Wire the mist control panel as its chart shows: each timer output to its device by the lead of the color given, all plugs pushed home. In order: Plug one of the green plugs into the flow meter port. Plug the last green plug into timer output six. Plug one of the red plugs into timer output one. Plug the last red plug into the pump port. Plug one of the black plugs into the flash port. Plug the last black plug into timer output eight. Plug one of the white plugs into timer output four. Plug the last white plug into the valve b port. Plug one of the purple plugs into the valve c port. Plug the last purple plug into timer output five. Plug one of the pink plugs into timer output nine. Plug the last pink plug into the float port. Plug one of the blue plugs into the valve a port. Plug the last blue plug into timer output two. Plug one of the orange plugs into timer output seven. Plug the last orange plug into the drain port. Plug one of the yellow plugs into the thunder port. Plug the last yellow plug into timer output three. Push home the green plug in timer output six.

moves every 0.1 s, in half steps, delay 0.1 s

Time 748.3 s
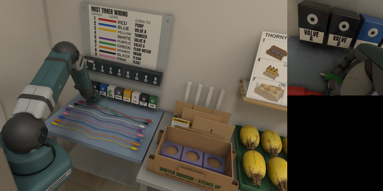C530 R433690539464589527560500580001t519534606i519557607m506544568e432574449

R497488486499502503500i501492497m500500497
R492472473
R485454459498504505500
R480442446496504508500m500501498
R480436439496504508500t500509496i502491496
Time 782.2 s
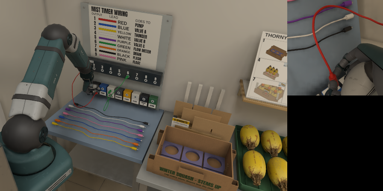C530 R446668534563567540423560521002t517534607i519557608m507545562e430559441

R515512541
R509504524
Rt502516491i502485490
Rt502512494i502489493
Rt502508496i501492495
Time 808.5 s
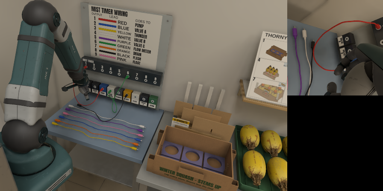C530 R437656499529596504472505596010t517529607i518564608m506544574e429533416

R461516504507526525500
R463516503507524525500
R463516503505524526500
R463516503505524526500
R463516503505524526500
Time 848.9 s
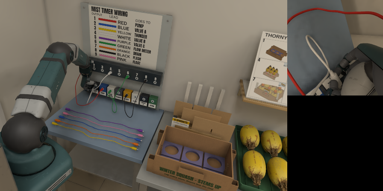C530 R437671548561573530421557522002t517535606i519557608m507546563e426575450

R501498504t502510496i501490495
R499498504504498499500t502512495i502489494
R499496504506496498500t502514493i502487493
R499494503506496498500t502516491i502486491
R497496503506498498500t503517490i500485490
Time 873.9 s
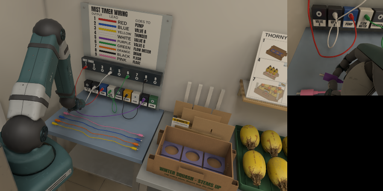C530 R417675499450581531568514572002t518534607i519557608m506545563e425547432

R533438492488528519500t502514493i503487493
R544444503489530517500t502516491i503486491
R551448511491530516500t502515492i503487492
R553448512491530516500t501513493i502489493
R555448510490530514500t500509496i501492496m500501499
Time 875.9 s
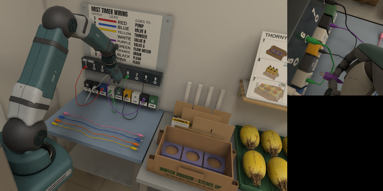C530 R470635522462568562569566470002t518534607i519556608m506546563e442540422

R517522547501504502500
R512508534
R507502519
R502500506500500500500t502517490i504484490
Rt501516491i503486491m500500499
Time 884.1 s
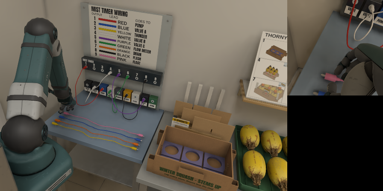C530 R404683499459591501547521586010t518529606i518564608m506544574e418551435

R503510509
R505522519500502500500
R504528518
R503528508
R504516505507502502500
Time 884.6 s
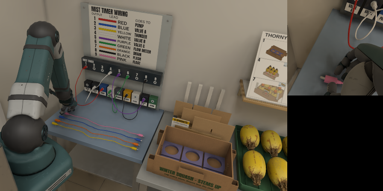C530 R405688502459591501548521585010t518529606i518564608m506544574e418556439

R505506509511504502500
R505504509511504502500
R503504509513502502500
R503502508513498500500
R501502504512496498500
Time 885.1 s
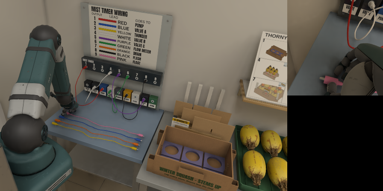C530 R405690505457590511549513586010t518529606i518564607m506544574e419558441

R501502504512496498500i499501501
R499502504512496498500
R499504503512496498500t500500501
R501504502509496497500
R501502502506498498500
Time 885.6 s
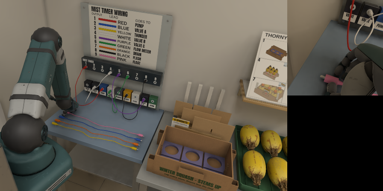C530 R406690506459589519546503589010t518529606i518564608m506544574e419560442

hold
Rt500501500
Rt500505500i501495500
hold
Ri501495500
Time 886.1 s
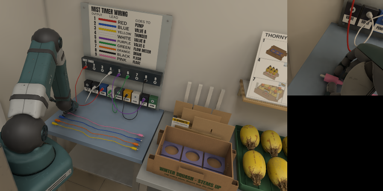C530 R406690506460589521545500589007t518531607i518562608m506544574e419561442

Ri500495500
Rt500499500i500499500
Rt500504497i501494496m500500498
Rt501511493i502489492m500500497
Rt501514492i503487492m500500497
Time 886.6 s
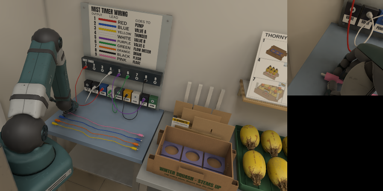C530 R406690506460589520545500589002t518534606i519557607m506544573e419561442

Rt501508496i502492496m500500497
Rt500506498i501493498m500500497
Rm500500497
Rm500500497
Rt500507497m500500497
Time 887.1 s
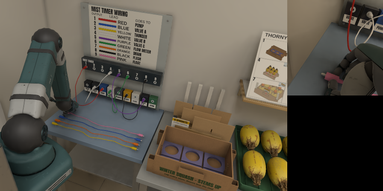C530 R406690506459589520545500589001t518534606i518557607m507544568e419561442

R499498498
R499482496499502503500m500500497
R499460496496504506500
R499436492492508507500
R502416489491512510500m500501498
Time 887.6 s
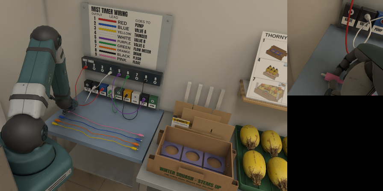C530 R406684505458588520547503588002t518534606i518557608m507544564e419553437

R512408487491516512500t501508496i502492495
R529410485490520512500t501510495i502490494
R554422485489524510500t501511494i502488493
R577436485489530510500t502513493i503487493
R593450487491534510500t502515491i502486491
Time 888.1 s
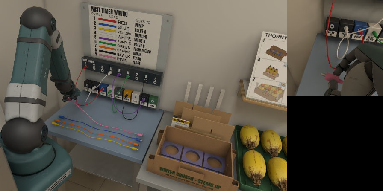C530 R414661501452585521562516577002t518534606i521557607m507545563e425536420

R602460488493534509500t502517490i501484490
R604466488493534509500i503485490
R606466487493534509500
R608466488495534508500
R610466487495536508500
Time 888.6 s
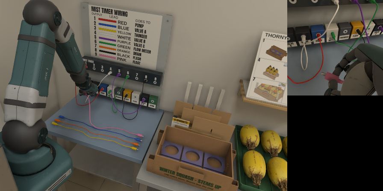C530 R441650498453582531581528551001t518535606i519557607m507545563e433531411

R610466486495536508500
R610466486495534508500
R610466486495534508500
R610466487495534510500
R608466486497534510500
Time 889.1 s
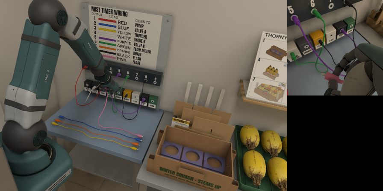C530 R469640496457580542590537521001t518535606i519557607m507545563e440529405

R608466486497532510500
R608466486497532510500
R608468486497532510500
R607468484497532510500
R606468487497530510500
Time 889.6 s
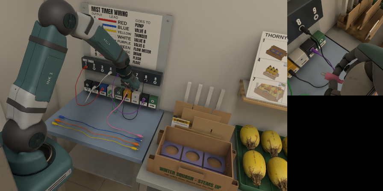C530 R497631493464578552588546492001t518535606i519557607m507545563e448530404

R603482503497528510500
R596500523497526510500
R574526545499520509500
R549544563498512507500
R531548567499506504500
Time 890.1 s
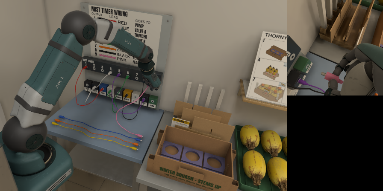C530 R521631499470576557579554471001t518535606i519557607m507545563e461543415

R523540562499504504500
R516524550
R511510536
R505502519
hold
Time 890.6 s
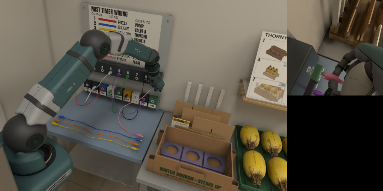C530 R526638513469576557577556468001t518535606i519557607m507545563e467554424

Rt502513493i502488493
Rt502509495i501491495m500500499
R500500500t501507497i501494497
R501500502500498500500
R503496508494492500500
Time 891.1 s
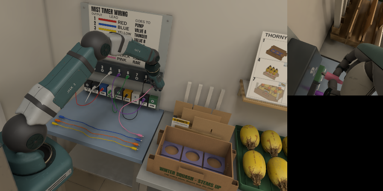C530 R526638513469576558577556469002t519534606i518557608m507545562e467554424

R504496511490486502500
R504498511492490503500
R503498509
R503498509
R503500508
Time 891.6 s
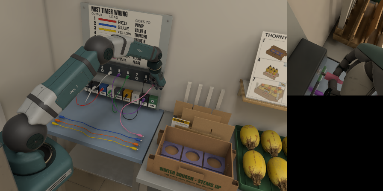C530 R527638515464578551578555471002t519534606i518557608m507545562e469559426

R501502508
R501500508t502509496i502491495m500500501
Rt502510495i502489494
R502500506t502512494i502488493
Rt503514493i503487492
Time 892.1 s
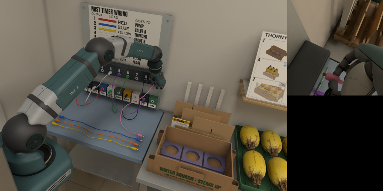C530 R527638517464578551578555471002t518535606i519557607m507545562e469561427

Rt503515491i502485490
Rt504516491i500483488
Rt504516491i503484490
hold
hold
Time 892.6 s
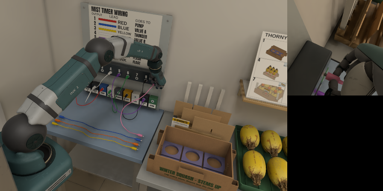C530 R527638517464578551578555471001t518535606i519557607m507545563e469561427

R500500506
R501500508
R502500512
R502500516500498500500
R504500518
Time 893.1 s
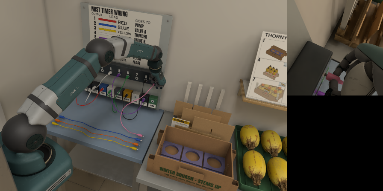C530 R527638517464578551578555471001t517535605i519557608m507545563e469562428

R504502518
R503502514
hold
hold
R499500504
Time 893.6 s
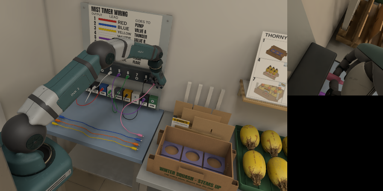C530 R528638519464578551578555471001t517535605i518557608m507545563e470564429

R497500499t504512494i503488492
R497500499t501504498i501495498
Rt499499500i500501500
R498500501500500500500t499497500i500503500
Rt499496500i499503500
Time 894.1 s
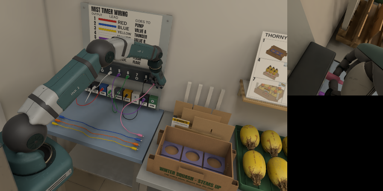C530 R528638519464578551578555472003t517534606i518559608m507545563e469562428

Ri500502500
R499498498t500499500i500501500
R501492485t500501500
R500484470500502500500
R498470458499500498500i500501500m500499503
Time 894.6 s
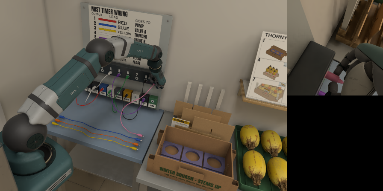C530 R527637517464578551578555471007t516531605i518561608m507545563e469561427

R494458449499496496500t501500501m500499506
R486446437498490494500i500501500m500500506
R478442427497484492500m500500506
R476450423497478491500m500500505
R478466427494472489500t500498500i499502500m500499504
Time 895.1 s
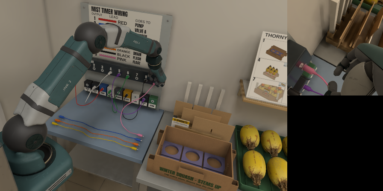C530 R523624500464580548583551478007t517532606i518562608m507544570e461540412

R485492446493468488500
R491516465493466488500m500500502
R495530474493466488500
R496534476493466488500
R496534476493468488500
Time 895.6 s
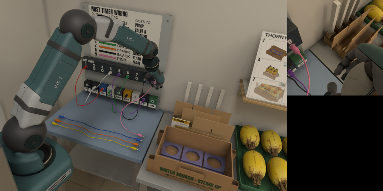C530 R520625488462586533591540500009t517530606i517564608m507544574e458536406

R496534476495468487500
R494534479495466485500
R494534477493466486500
R494534477493468486500
R494532477493468486500
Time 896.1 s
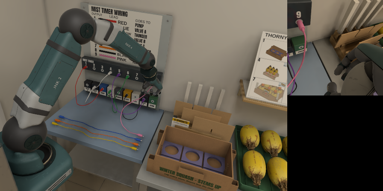C530 R519635481466593516592529528010t517530606i517564608m507544574e458535405

R494532477493468486500
R494534477493468486500
R492534477493468486500
R492534479493470486500
R494534479493470486500
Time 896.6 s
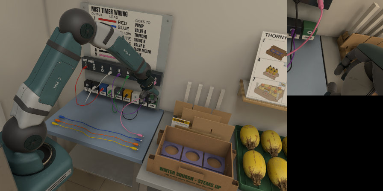C530 R517644474477597500582519553010t517530606i517564608m507544574e458535405

R494534477492468484500
R492532477492468484500
R492532477490468484500
R491534476490470484500
R492534477492470484500
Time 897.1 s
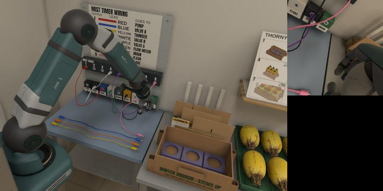C530 R516654467494599487565513575010t517530606i517564608m507544574e459536405

R492534477492470484500
R489536476490470484500
R489536476489468483500
R492534477489468483500
R492534477489470483500
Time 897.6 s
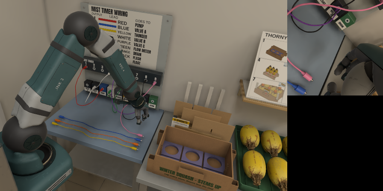C530 R514664460517596479540512591010t517530606i517564608m507544574e461537407

R491534476489472483500
R492534479489472483500
R495536485489470483500
R497536499489470483500
R502536512490472484500
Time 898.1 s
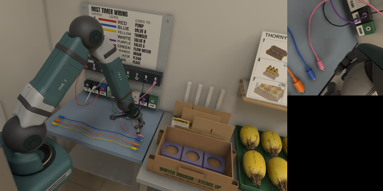C530 R513673455537590478518517597010t517530606i517564608m507544574e464540409

R506534521491472486500
R508532529493474486500
R506524528494480489500
R503516520495488493500
R502508510499494496500
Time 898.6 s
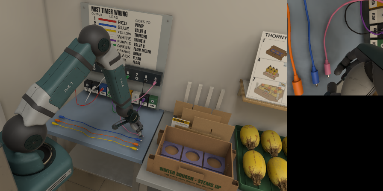C530 R515681461553583482496524597010t517530606i517564608m507544574e467548416

hold
hold
hold
R498502505503498497500
R496506508505494492500
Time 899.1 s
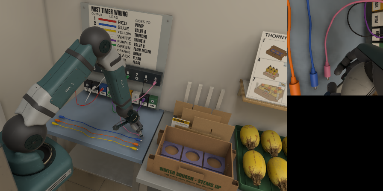C530 R515682462555582483494524597010t517530606i517564608m507544574e468549418

R495510510507492489500
R495512515509492488500
R495514515509492488500
R496516512507494489500
R498520507505496492500
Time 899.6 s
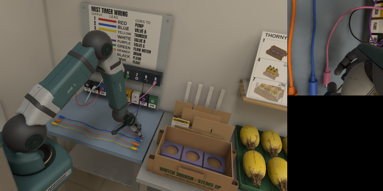C530 R515685466564576492490518598010t517530606i517564608m507544574e468553421

R499520504504498494500
R500514506507500495500
R503506509511500494500
R503502509511500494500
R503502508511502494500
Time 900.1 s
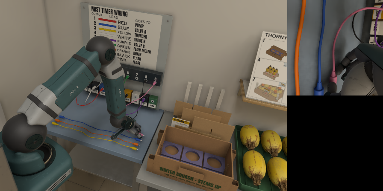C530 R515688468569572499490512599010t517530606i518564608m507544574e471559425

R502502506513504495500
R502502506513504495500
R501502504511504496500
R501502504510504498500
hold
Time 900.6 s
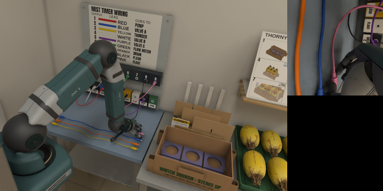C530 R516689470572570504493502600010t517530606i518564608m507544574e472562426

hold
hold
Rt501505500i501495500
hold
Rt500504500i500495500
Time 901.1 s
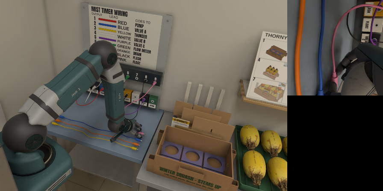C530 R516689470572570504494500600006t518532606i518562608m507544574e472563426

Rt500502500i501495500
Rt500500498i500497498m500500499
Rt501507495i502491494m500500497
Rt502514492i503486491
Rt502512494i502490494m500500497
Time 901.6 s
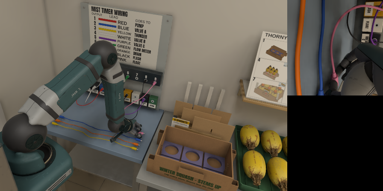C530 R516689470572570504494500600003t517533605i519558607m507544572e472563426

Rt501507496i501493497m500500497
Rt501506497i501495498m500500497
Rm500500497
Rm500500497
Rt501508496i501492497m500500497
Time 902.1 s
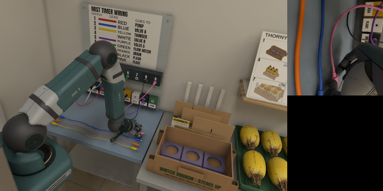C530 R516689470572570504494500600002t518534606i519558607m507544568e472562426

R499494496497498499500
R496480489494494496500m500500497
R492460479486490492500
R488442472481486490500
R485438478477482489500t501509496i502492496m500501499
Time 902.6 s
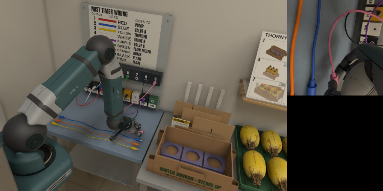C530 R514681466575566503487510599002t518534606i518558608m507544563e468554422

R481444490476478487500t501511494i502490495
R479454506476474487500t501513493i502488494
R476464517477474489500t501512493i501489494
R477468523479472489500t501511494i502491495m500500499
R475468526479472489500t501509495i502493496
